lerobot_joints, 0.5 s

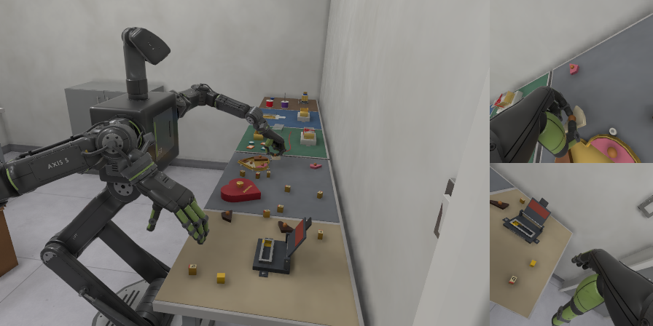R joints 98 116 -73 134 91 -74 20, 287 -422 203, 0 -1 -100, 100 -1 0, 96, tips 15 -12 123, 21 106 124, 4 106 125, -13 107 122, -28 104 102. L joints 55 89 -68 109 57 -51 51, 444 472 44, 0 -1 -100, -95 -31 0, 2, tips 18 -34 106, 18 -58 108, 7 -45 63, -10 -43 56, -22 -41 51. Torso joints 351. Base. Camera 513 -1000 611, -13 92 -38, 99 15 3
{"right_j1.pos": 97.8, "right_j2.pos": 116.0, "right_j3.pos": -73.5, "right_j4.pos": 134.4, "right_j5.pos": 91.3, "right_j6.pos": -74.3, "right_j7.pos": 20.4, "right_grip.pos": 100, "right_thumb_x.pos": 14.9, "right_thumb_y.pos": -12.1, "right_thumb_z.pos": 123.1, "right_index_x.pos": 21.1, "right_index_y.pos": 105.7, "right_index_z.pos": 124.2, "right_middle_x.pos": 4.0, "right_middle_y.pos": 106.3, "right_middle_z.pos": 125.3, "right_ring_x.pos": -12.5, "right_ring_y.pos": 106.7, "right_ring_z.pos": 121.6, "right_little_x.pos": -28.1, "right_little_y.pos": 104.4, "right_little_z.pos": 102.2, "left_j1.pos": 55.1, "left_j2.pos": 88.9, "left_j3.pos": -67.9, "left_j4.pos": 108.8, "left_j5.pos": 56.7, "left_j6.pos": -50.9, "left_j7.pos": 51.5, "left_grip.pos": 3, "left_thumb_x.pos": 17.7, "left_thumb_y.pos": -34.0, "left_thumb_z.pos": 105.9, "left_index_x.pos": 18.5, "left_index_y.pos": -57.6, "left_index_z.pos": 108.0, "left_middle_x.pos": 6.6, "left_middle_y.pos": -45.4, "left_middle_z.pos": 62.5, "left_ring_x.pos": -10.2, "left_ring_y.pos": -43.3, "left_ring_z.pos": 55.8, "left_little_x.pos": -21.9, "left_little_y.pos": -41.4, "left_little_z.pos": 51.1, "t1.pos": 350.9, "forward.pos": 0.0, "left.pos": 0.0, "turn_left.pos": 0.0}

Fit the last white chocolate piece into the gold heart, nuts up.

{"right_j1.pos": 97.8, "right_j2.pos": 116.0, "right_j3.pos": -73.5, "right_j4.pos": 134.4, "right_j5.pos": 91.3, "right_j6.pos": -74.3, "right_j7.pos": 20.4, "right_grip.pos": 100, "right_thumb_x.pos": 14.9, "right_thumb_y.pos": -12.0, "right_thumb_z.pos": 123.1, "right_index_x.pos": 21.1, "right_index_y.pos": 105.6, "right_index_z.pos": 124.2, "right_middle_x.pos": 3.9, "right_middle_y.pos": 106.3, "right_middle_z.pos": 125.3, "right_ring_x.pos": -12.6, "right_ring_y.pos": 106.7, "right_ring_z.pos": 121.6, "right_little_x.pos": -28.2, "right_little_y.pos": 104.3, "right_little_z.pos": 102.2, "left_j1.pos": 54.0, "left_j2.pos": 86.4, "left_j3.pos": -66.3, "left_j4.pos": 117.0, "left_j5.pos": 45.4, "left_j6.pos": -81.1, "left_j7.pos": 95.5, "left_grip.pos": 0, "left_thumb_x.pos": 18.1, "left_thumb_y.pos": -38.3, "left_thumb_z.pos": 103.3, "left_index_x.pos": 19.5, "left_index_y.pos": -51.7, "left_index_z.pos": 105.1, "left_middle_x.pos": 6.6, "left_middle_y.pos": -44.6, "left_middle_z.pos": 63.1, "left_ring_x.pos": -10.5, "left_ring_y.pos": -42.8, "left_ring_z.pos": 56.0, "left_little_x.pos": -21.3, "left_little_y.pos": -41.0, "left_little_z.pos": 51.6, "t1.pos": 350.9, "forward.pos": -0.2, "left.pos": 0.2, "turn_left.pos": 0.0}
